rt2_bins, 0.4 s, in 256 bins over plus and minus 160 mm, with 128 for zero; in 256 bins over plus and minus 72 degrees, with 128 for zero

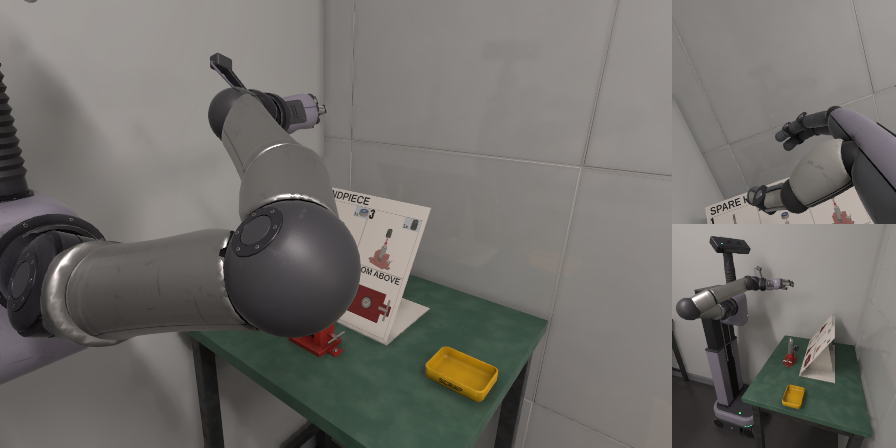R 449 -86 460, 56 79 -25, 83 -52 22, 51, tips 13 7 104, 20 71 106, 5 71 105, -9 33 56. Camera -43 -605 509, 72 61 -32, 65 -76 1

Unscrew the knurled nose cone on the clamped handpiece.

0 152 120 73 135 159 91 119 128 132 128 128 125 128 128 126 128 128 128 127
